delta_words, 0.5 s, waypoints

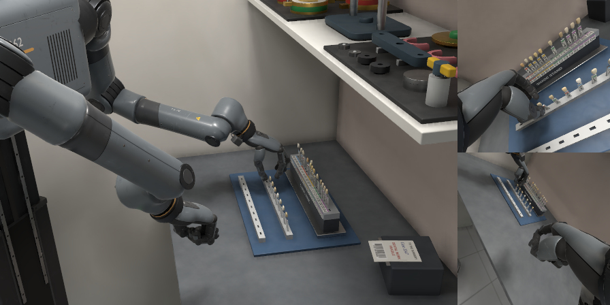R -94 647 882, 1 100 0, 78 0 62, 0, tips 36 77 95, 30 110 121, 6 41 65, -13 37 59. L 91 724 1331, 5 100 1, -98 5 -20, 24, tips 23 -29 124, 25 -64 125, 6 -76 125, -15 -76 121. Base. Camera 804, -2 44 90, 100 4 0

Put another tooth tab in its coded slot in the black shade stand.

R right 0i500500500m500500500r500500500 L right 1 down 26 tipaway 0t500500500i500500499m500500500r500500500
